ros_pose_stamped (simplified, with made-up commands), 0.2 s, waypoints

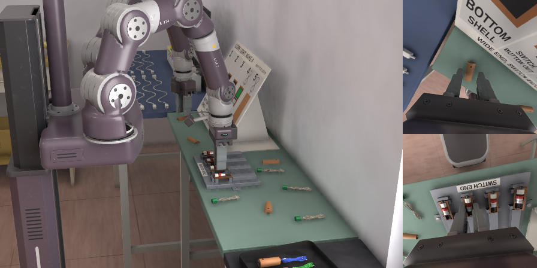R 371 -20 39, 0 0 -100, 0 100 0, 17. L 345 487 33, 1 0 -100, 43 -90 0, 34. Base. Camera 34 -1517 722, 17 92 -36, 98 -18 0
right_pose: {position: {x: 0.3715, y: -0.0198, z: 0.0392}, orientation: {x: -0.002, y: 1.000, z: -0.002, w: 0.001}}
right_gripper: {position: 0.0174}
left_pose: {position: {x: 0.3453, y: 0.4875, z: 0.0331}, orientation: {x: 0.975, y: 0.223, z: 0.002, w: 0.001}}
left_gripper: {position: 0.0343}
base: {forward: 0.0000, left: 0.0000, turn_left: 0.000}

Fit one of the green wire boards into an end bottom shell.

right_pose: {position: {x: 0.3724, y: -0.0220, z: 0.0491}, orientation: {x: 0.001, y: 1.000, z: 0.000, w: -0.001}}
left_pose: {position: {x: 0.3457, y: 0.4873, z: 0.0334}, orientation: {x: 0.975, y: 0.223, z: 0.004, w: -0.001}}
base: {forward: 0.0007, left: -0.0006, turn_left: 0.001}
